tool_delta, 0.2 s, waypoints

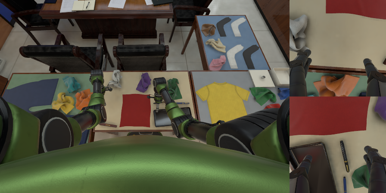R 103 948 313, 0 100 0, 0 0 100, 126, tips 0 -75 146, 12 74 147, -12 74 147. L -333 935 368, 0 100 0, 0 0 -100, 126, tips 0 75 145, 12 -74 147, -12 -74 147. Base. Head 0 69. Camera 1808, 0 93 36, 100 0 0

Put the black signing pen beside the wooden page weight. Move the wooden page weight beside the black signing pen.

R497502502500500499500t500502500i500498500m500498500 L502514503501500501500t500497500i500503500m500503500 B500500500
